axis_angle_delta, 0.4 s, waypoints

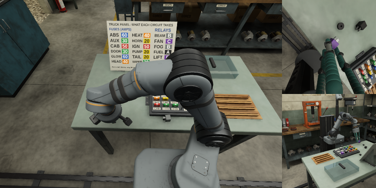R 311 315 50, 30 8 -95, 92 22 31, 32. Base. Head 2 54. Camera 13 171 646, 59 2 -81, 3 -100 0

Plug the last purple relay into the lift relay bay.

position: 1.9 -3.1 4.6; rotation: 0.51 0.13 -0.85 9.0; gripper: 2.3
base: 0.0 0.0 0.0
head: -0.1 0.0
